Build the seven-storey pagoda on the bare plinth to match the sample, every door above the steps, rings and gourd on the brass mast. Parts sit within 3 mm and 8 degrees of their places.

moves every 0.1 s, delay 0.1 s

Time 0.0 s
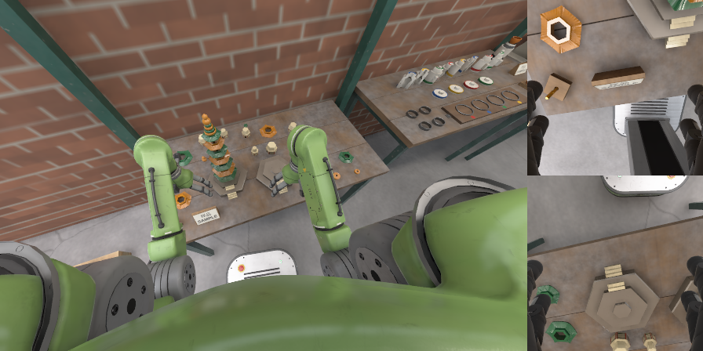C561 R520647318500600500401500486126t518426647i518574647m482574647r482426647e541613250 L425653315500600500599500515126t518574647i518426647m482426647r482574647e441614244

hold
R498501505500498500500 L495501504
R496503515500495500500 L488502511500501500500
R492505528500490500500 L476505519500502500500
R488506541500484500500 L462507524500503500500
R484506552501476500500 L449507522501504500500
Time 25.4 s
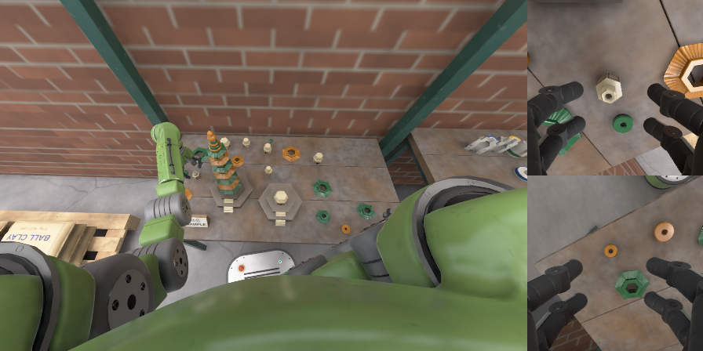C561 R613660284500600500411500546057t518463646i518536647m482536646r482464647e546619254 L405685360500600500444500417057t518536646i518463646m482463646r482537646e428622286

hold
hold
B503503497
B510511489
B521522479
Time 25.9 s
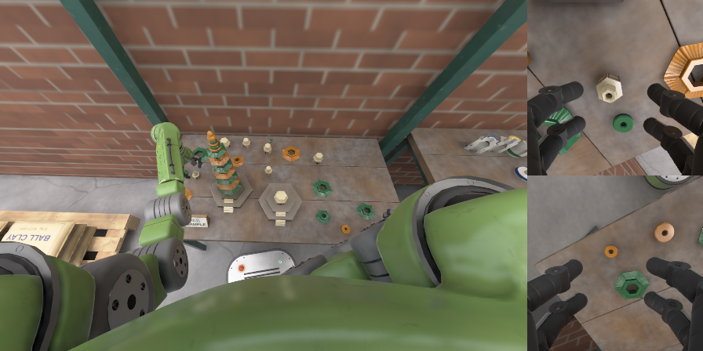C561 R613660284500600500411500546057t518463646i518536647m482536646r482464647e546620254 L405685360500600500444500417057t518536646i518463646m482463646r482537646e427622287

B531532470
B537538464
B539539461
B537536463
R502501499 B530530470
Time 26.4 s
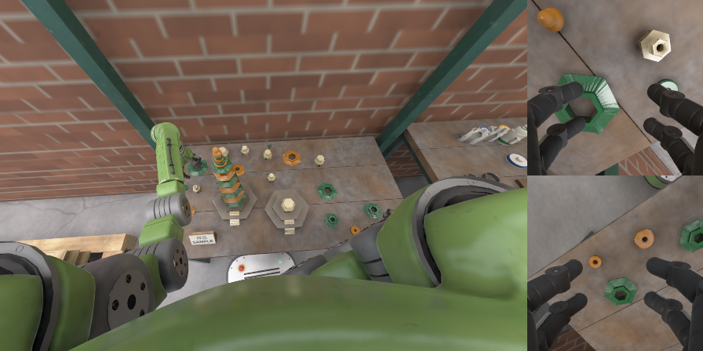C561 R614660284500600500411500546057t518463646i518536647m482536646r482464647e547620254 L406685360500600500444500417057t518536646i518463646m482463646r482537646e429622286

B520520480
B509509490
hold
hold
hold
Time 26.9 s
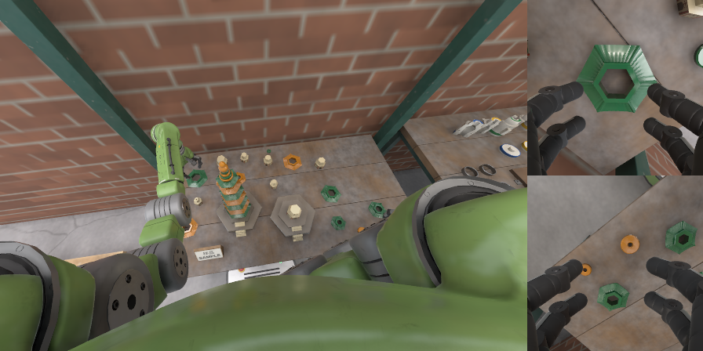C561 R614660283500600500411500546057t518463646i518536647m482536646r482464647e547619253 L406685359500600500443500417057t518536646i518463646m482463646r482537646e429622286

hold
hold
hold
hold
hold
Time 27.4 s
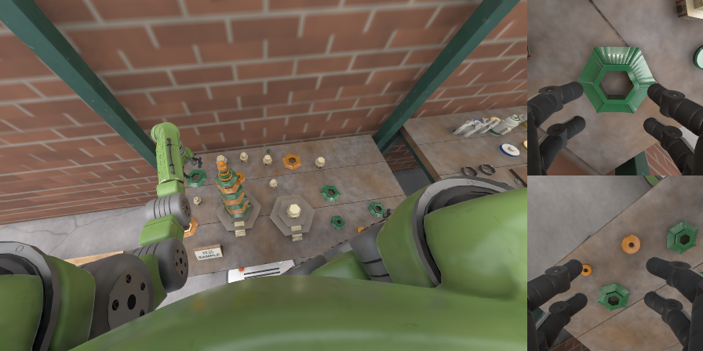C561 R613660284500600500411500546057t518463646i518536647m482536646r482464647e546619254 L405685360500600500444500417057t518536646i518463646m482463646r482537646e428622286

hold
L499511499
L498523499
L498533499500499500500
L499536498t500497500i500503500m500503500r500497500
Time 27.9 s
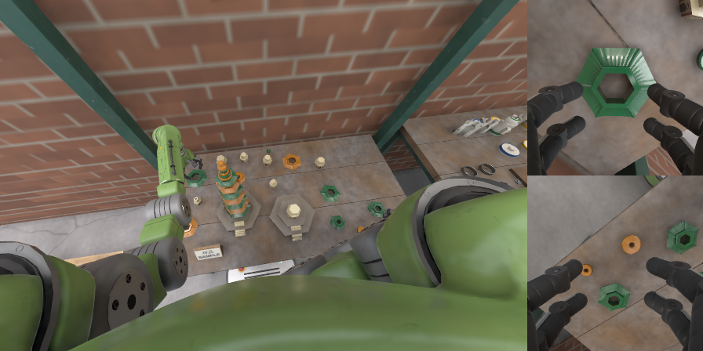C561 R613660284500600500411500546057t518463646i518536647m482536646r482464647e546619254 L405689360500600500444500417057t518536646i518463646m482463646r482537646e428622287

L500531498t500492500i500508500m500508500r500492500
L500521499t500498500i500503500m500503500r500497500
L500511499t500492498i500513498m500513498r500487498
Lt500496500i500500501m500500501r500500501
Lt500499500i500501500m500502500r500498500
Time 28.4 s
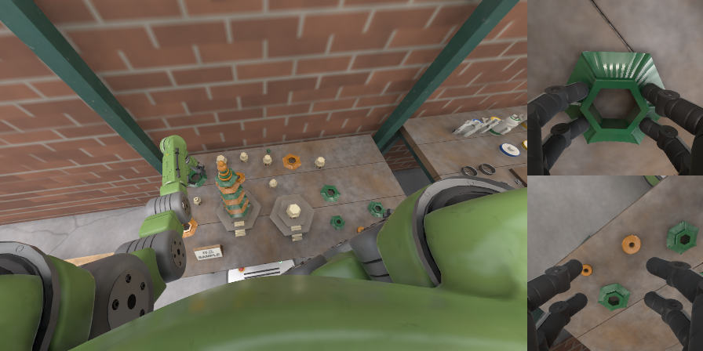C561 R613660284500600500411500546057t518463646i518536647m482536646r482464647e546619254 L404702360500600500444500417047t518531646i518469646m482468646r482532646e427623288

Lt500492498i500513497m500513497r500487497
Lt500484495i500526492m500526492r500476493
Lt500480493i500531489m500531489r500470490
Lt500480494m500530490
Li500529490
L500501498
L500493498
L500483497
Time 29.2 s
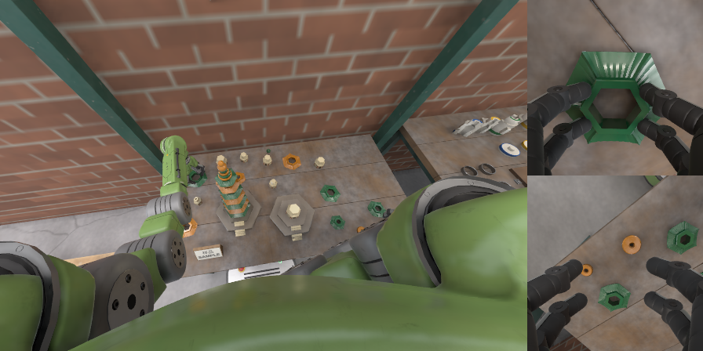C561 R613660284500600500411500546057t518463646i518536647m482536646r482464647e546620254 L404702360500600500444500417042t519529646i518471646m482470646r482530646e427624288

L500470493500499500500
L498464482500498500500
L493462468500496500500
L488464455500494500500
L482470447499493500500
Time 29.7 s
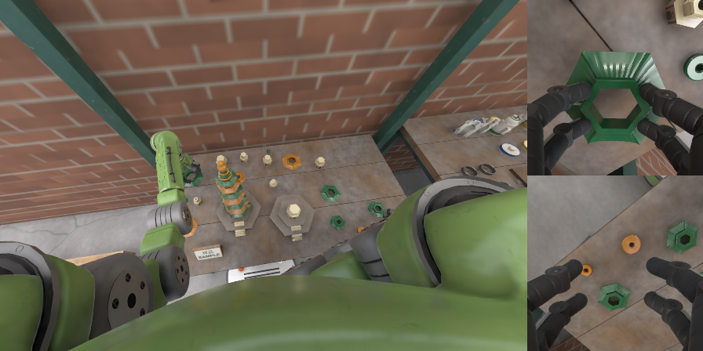C561 R613660284500600500411500546057t518463646i518536647m482536646r482464647e546619254 L403687352500600501447501415042t519529646i518471646m482470646r482530646e429626279

L479475445499493499500
L479479447499493499500
L480482452498494500500
L485485463
L490489474499498500500e502500488
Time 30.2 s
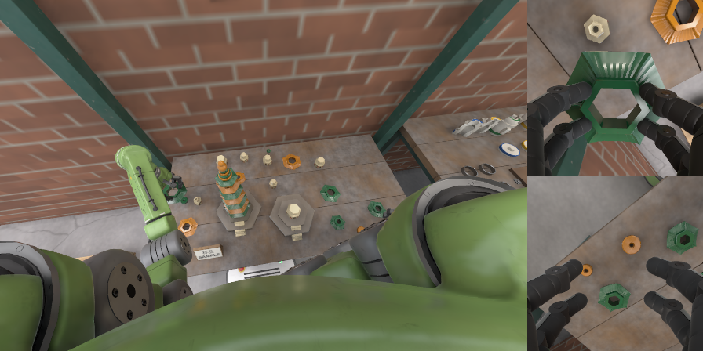C561 R613660284500600500411500546057t518463646i518536647m482536646r482464647e546619254 L393674325500600501458501409042t519529646i518471646m482470646r482530646e431627259

L494494486e501501494
Le500500499
hold
hold
hold
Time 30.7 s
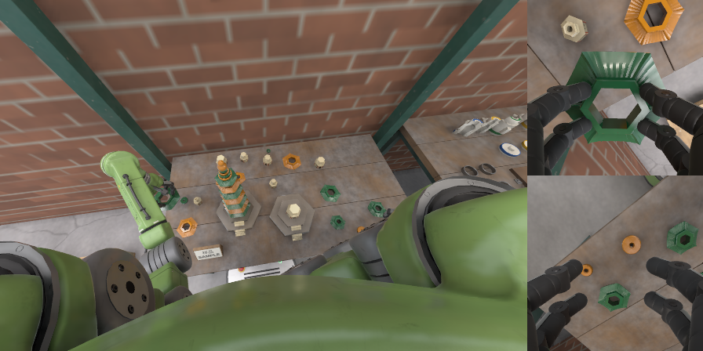C561 R613660284500600500411500546057t518463646i518536647m482536646r482464647e546619254 L390671318500600500459500409042t519529646i518471646m482470646r482530646e431627255

B495497498
L500500499 B486491495
B476484491
B467478487
B459473484
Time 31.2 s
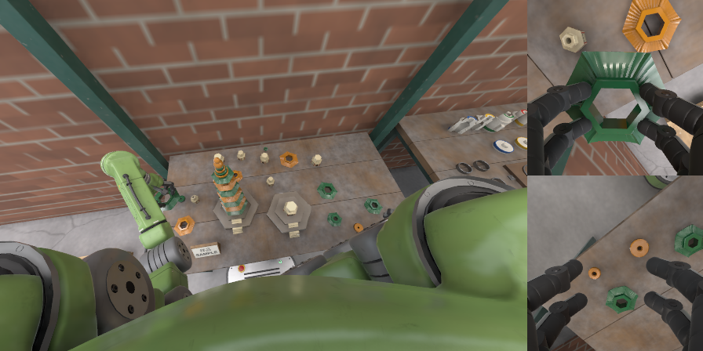C561 R614659283500600500411500546057t518463646i518536647m482536646r482464647e548619253 L391671317500600500459500409042t519529646i518471646m482470646r482530646e433627254

B453469482
B449467480
B446465478
B444464478
B445464479
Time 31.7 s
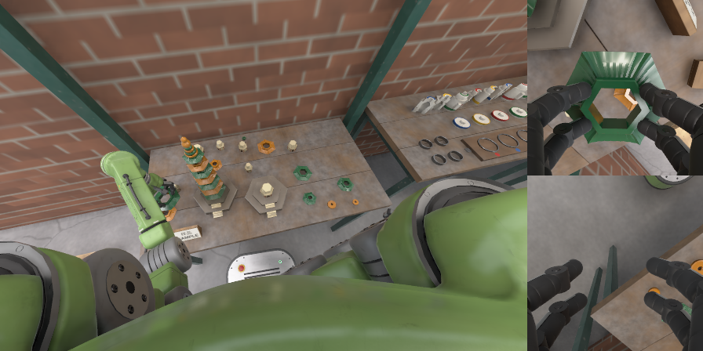C561 R613660284500600500411500546057t518463646i518536647m482536646r482464647e546619254 L391671318500600500459500409042t519529646i518471646m482470646r482530646e431627255

B448467480
B453470482
B459473484
B467478487
B476484490
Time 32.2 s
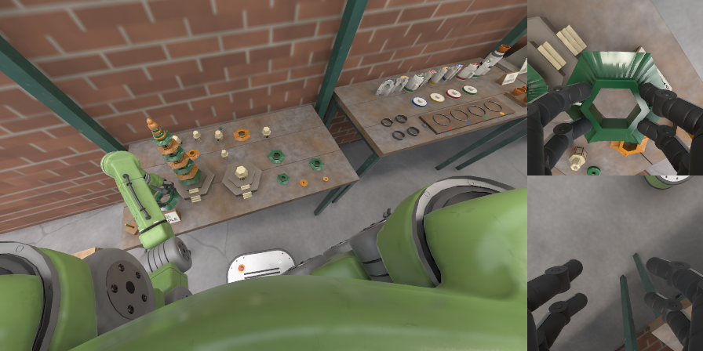C561 R613660284500600500411500546057t518463646i518536647m482536646r482464647e546619255 L390670318500600500459500409042t519529646i518471646m482470646r482530646e431627256

B486491494
hold
hold
hold
hold
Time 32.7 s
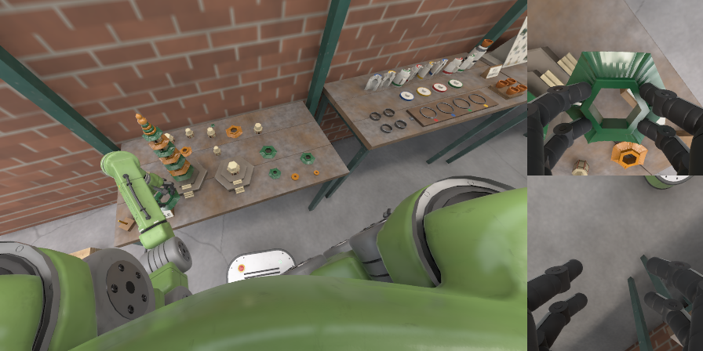C561 R613660284500600500411500546057t518463646i518536647m482536646r482464647e546619254 L390671318500600500459500409042t519529646i518471646m482470646r482530646e431627256

Lt499481494i501529490m501529490r501471491
Li501529490m501529490r501471491
Li501529490m501529490r501471491
Li501529490m501529490r501472490
Li501529490m501529490r501472490
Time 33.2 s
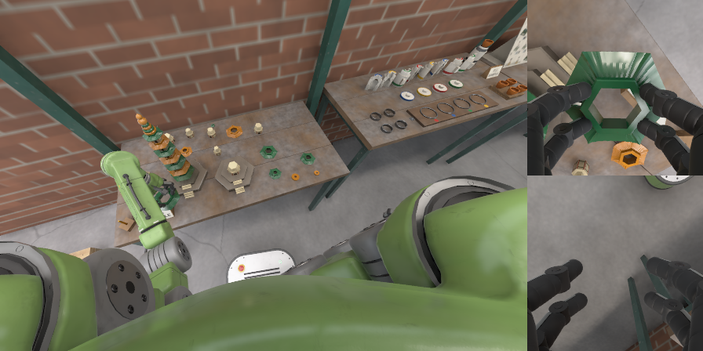C561 R613660284500600500411500546057t518463646i518536647m482536646r482464647e546619254 L390671318500600500459500409042t519529646i518471646m482470646r482530646e431627256

Li501529490m501529490r501472490
L503499501i501529490m501529490r501472490
L509497505500502500500i501529490m501529490r501472490
L519495510500504500500i501529490m501529490r501472490
L532493515500508500500i501529490m501529490r501472491
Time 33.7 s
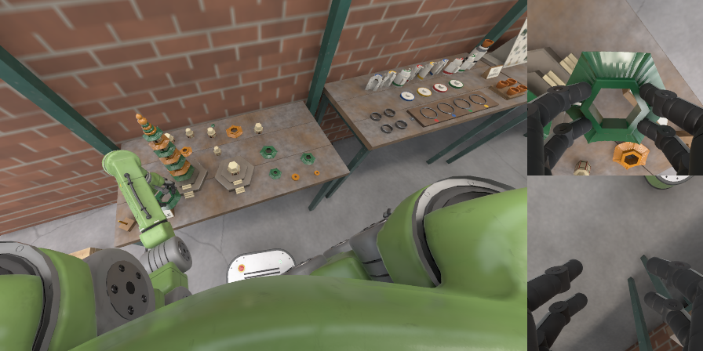C561 R613660284500600500411500546057t518463646i518536647m482536646r482464647e546619254 L392670319500600500458500409042t519529646i518471646m482470646r482530646e432627256

L543492518500511500500i501529490m501529490r501472491
L550491522500515500500i501529490m501529490r501472490
L555493524500518499500i501529490m501529490r501472490
L556495527500520499500i501529490m501529490r501472490
L555498529500521499500i501529490m501529490r501472490
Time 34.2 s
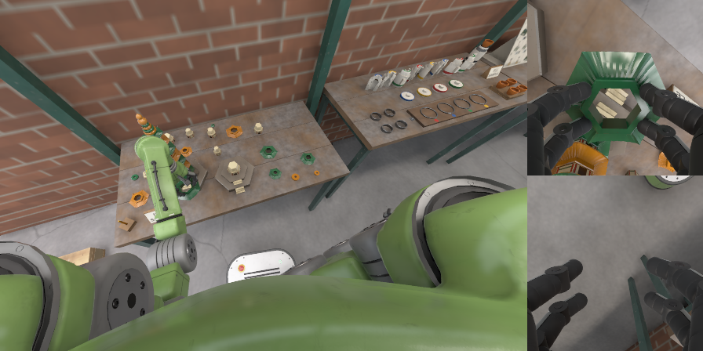C561 R613660284500600500411500546057t518463646i518536647m482536646r482464647e546619254 L415666330499600500439500421042t519529646i518471646m482470646r482530646e437624259

Re500499500 L554501531501522499500i501529490m501529490r501472490e511501524
L552504535501521499500i501529490m501529490r501472490
L548508539501520499500i501529490m501529490r501472490
L543510542501518499500i501529490m501529490r501472490
L534513542501515500500i501529490m501529490r501472491
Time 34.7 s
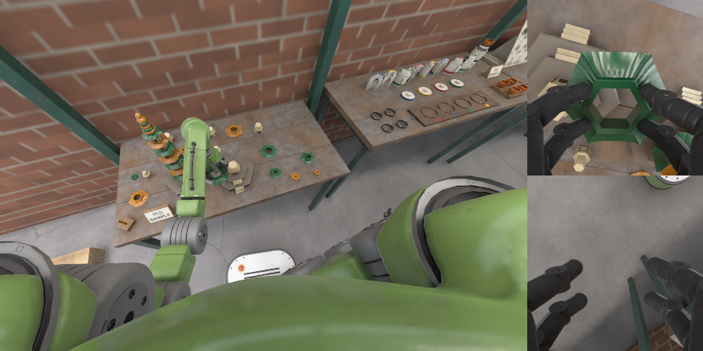C561 R613659284500600500411500546057t518463646i518536647m482536646r482464647e546618254 L443667347500600500413500450042t519529646i518471646m482470646r482530646e443622273

L526513540501512500500i501529490m502529490r502472491
L516511532501508499500i502529490m502529490r502472490
L507508522502505499500i502529490m502529490r502472490
L502504510i502529490m502529490r502472490
Li502529490m502529490r502472490
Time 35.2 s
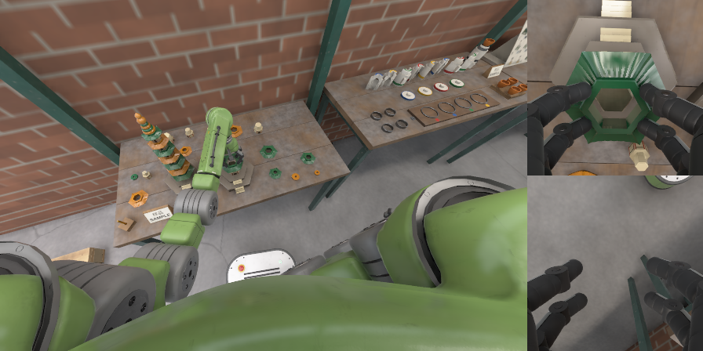C561 R613659284500600500411500546057t518463646i518536647m482536646r482464647e546618253 L456673365500600499405500468042t519529646i518471646m482470646r482530646e448618289

L499499500501500500500i502529490m502529490r502472490
Li502529490m502529490r502472490
Li502529490m502529490r502472490
L499502499i502529490m502529490r502472490
L499507499i502529490m502529490r502472490
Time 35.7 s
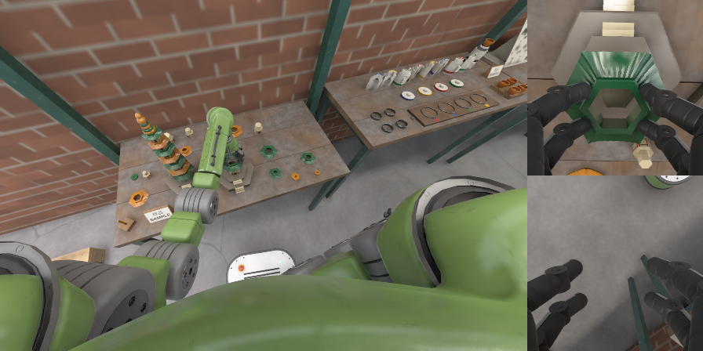C561 R613659284500600500411500546057t518463646i518536647m482536646r482464647e546618254 L456673366500600500405500468042t519529646i518471646m482470646r482530646e448618290

L499512498i502529490m502529490r502472490
L500511499i502529490m502529490r502472490
L500510499i502529490m502529490r502472490
L500512499i502529490m502529490r502472490
L499515499i502529490m502529490r502472491
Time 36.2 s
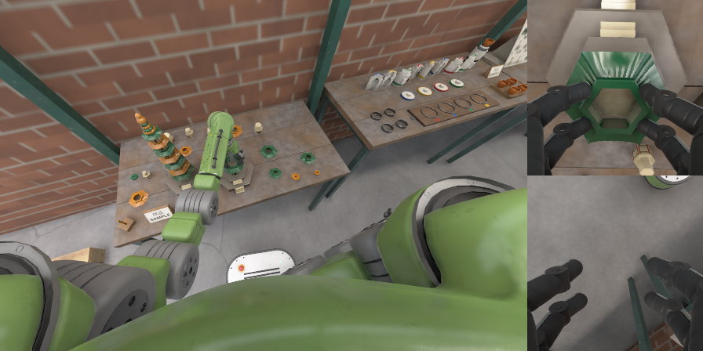C561 R613659284500600500411500546057t518463646i518536647m482536646r482464647e546618254 L456679366500600500405500468042t519529646i518471646m482470646r482530646e448619290

L499514499i502529490m502529490r502472490
L500510499i502529490m502529490r502472490
L500506499i502529490m502529490r502472490
Li502529490m502529490r502472491
Li502529490m502529490r502472491
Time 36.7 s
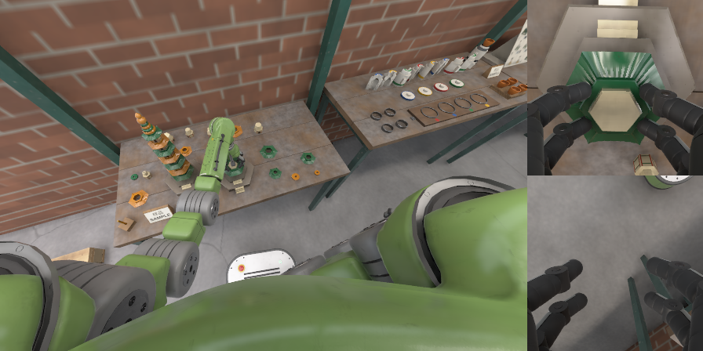C561 R613659284500600500411500546057t518463646i518536647m482536646r482464647e546618254 L456685366500600501405500468042t519529646i518471646m482470646r482530646e448621290

Li502529490m502529490r502472491
Lt499487497i501519495m501519495r501481495
L500501499t500497499i500505499m500505499r500495499
Lt500501500i500499500m500499500r500501500
Lt500501500i500499500m500499500r500501500
L500498499t500501500i500498500m500499500r500501500
L500489499t500502500i500498500m500498500r500502500
L497479498t500505500i500495500m500495500r500504500
L490475493500498500500t500505500m500496500
L480473486500496500500t500501500i500499500m500500501r500500501
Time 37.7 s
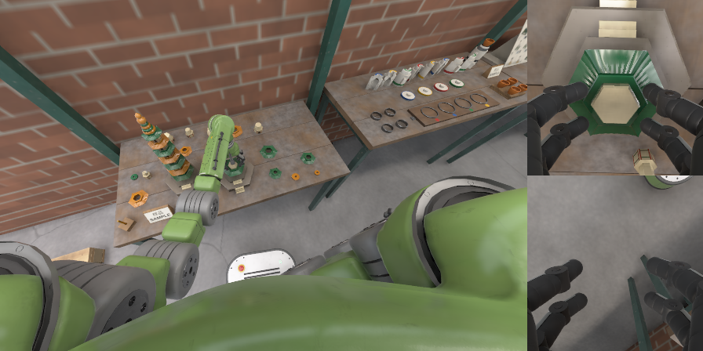C561 R613659284500600500411500546057t518463646i518536647m482536646r482464647e546618254 L455680366500600501405500468051t519533646i518467646m482466646r482534646e448620289

L467473476499494500500
L457474468499492500500m500502500
L451477462499490500500e483504470
L448481459499488500500i500501501e483505470
L447486458499486500500
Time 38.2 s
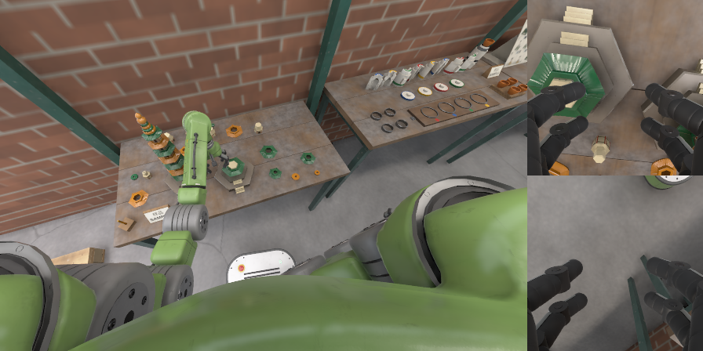C561 R613659284500600500411500546057t518463646i518536647m482536646r482464647e546618254 L438666353500600501410501457053t519534646i518465646m482466647r482534647e441621277

L446490458499485500500
L445492459499483500500
L444493461498481501500
L441493465498480501500
L439493469499480500500
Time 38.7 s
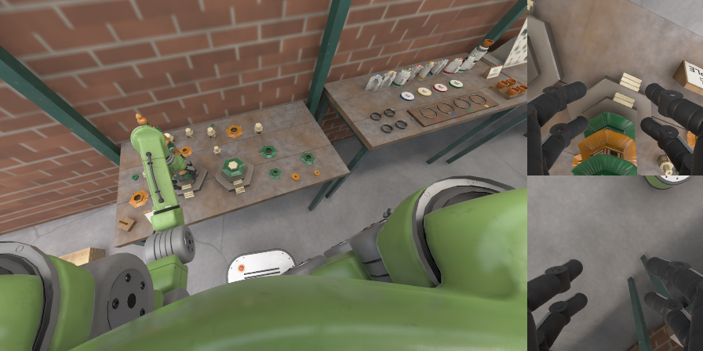C561 R613659284500600500411500546057t518463646i518536647m482536646r482464647e546619254 L409661331500600501426501433053t519534646i518466647m482466646r482534647e434622262

L436491475499480500500
L436488481499481501500
L438485488499483501500
L445485493499485501500
L458487497500489501500
